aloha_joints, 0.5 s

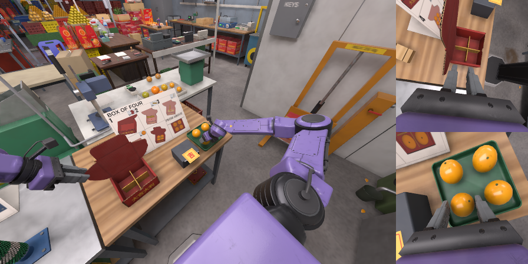R joints 99 85 56 111 46 50 32, 510 -424 851, 50 -4 -87, -7 -100 0, 60. L joints 107 51 74 97 99 77 -66, 537 142 1033, 4 -48 -87, -99 -11 1, 24. Torso joints 762. Base. Head -38 46. Camera 114 -49 1479, 54 -43 -72, -62 -79 0
[1.871, 0.892, 1.298, 1.694, 1.727, 1.344, -1.157, 0.26, 1.729, 1.484, 0.980, 1.937, 0.794, 0.867, 0.563, 0.64, 0.762, 0.000, 0.000, 0.000, -0.666, 0.806]

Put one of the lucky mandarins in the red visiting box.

[1.872, 0.891, 1.298, 1.695, 1.726, 1.345, -1.155, 0.26, 1.741, 1.494, 0.986, 1.948, 0.802, 0.887, 0.543, 0.58, 0.762, 0.000, 0.000, 0.000, -0.666, 0.806]
